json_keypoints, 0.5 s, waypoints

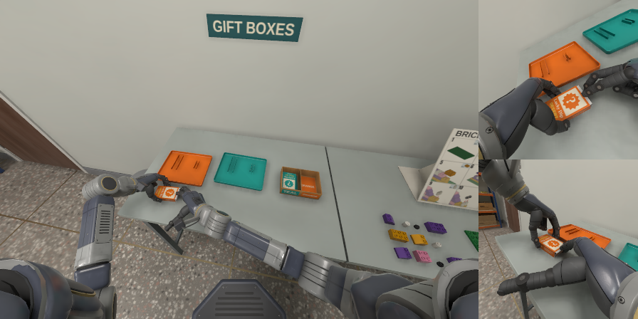R 419 235 9, 8 61 -79, 90 29 31, 96, tips 86 -23 92, 17 106 124, 4 106 124, -10 38 59, -21 38 54. L 481 320 18, -5 -26 -96, -99 16 0, 53, tips 15 -13 124, 23 -81 125, 6 -80 125, -10 -43 56, -22 -42 50. Base. Head 0 49. Camera 111 2 649, 66 0 -75, 0 -100 0
{"right": {"points": [409.7, 161.9, 103.5, 366.4, 217.7, -9.5, 471.3, 251.7, 26.6], "thumb": [86.2, -23.4, 91.9], "index": [17.2, 105.6, 123.7], "middle": [4.0, 106.2, 124.5], "ring": [-9.5, 37.8, 59.1], "little": [-21.1, 38.0, 54.1]}, "left": {"points": [486.4, 351.7, 133.6, 444.9, 326.0, 18.0, 517.0, 314.6, 17.7], "thumb": [15.3, -12.8, 124.4], "index": [23.4, -80.9, 125.3], "middle": [6.0, -80.5, 125.3], "ring": [-10.3, -43.3, 55.8], "little": [-22.0, -42.2, 50.4]}, "base": [0.0, 0.0, 0.000], "head": [0.001, 0.849]}

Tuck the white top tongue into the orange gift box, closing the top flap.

{"right": {"points": [413.8, 164.2, 103.2, 367.2, 224.8, -6.0, 472.1, 259.0, 29.9], "thumb": [86.2, -23.5, 91.8], "index": [15.9, 104.3, 124.2], "middle": [4.9, 106.3, 126.7], "ring": [-9.6, 37.9, 58.7], "little": [-20.6, 38.1, 54.2]}, "left": {"points": [486.3, 351.4, 133.4, 452.4, 324.5, 17.9, 509.5, 315.5, 17.7], "thumb": [15.3, -23.8, 123.4], "index": [23.0, -73.4, 124.6], "middle": [6.3, -77.3, 124.1], "ring": [-10.4, -43.5, 55.7], "little": [-21.5, -41.7, 51.2]}, "head": [0.003, 0.849]}
